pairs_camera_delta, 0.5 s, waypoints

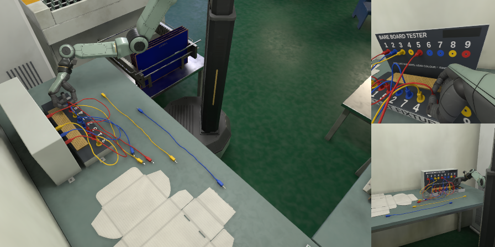R -556 -79 1269, 41 86 30, -75 51 -43, 0, tips 22 42 129, 25 68 132, 8 52 82, -14 49 73. Base. Camera 1761, 0 -63 -78

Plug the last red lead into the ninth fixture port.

position x=+1 y=+18 z=+20 rotation rx=+0.1 ry=+0.1 rz=-0.1 grip=+1 thumb thumb_x=+4 thumb_y=+29 thumb_z=-19 index index_x=+6 index_y=-29 index_z=-22 middle middle_x=+0 middle_y=+1 middle_z=-6 ring ring_x=+0 ring_y=+2 ring_z=-5 | base forward=+0 left=+0 turn_left=+0.0
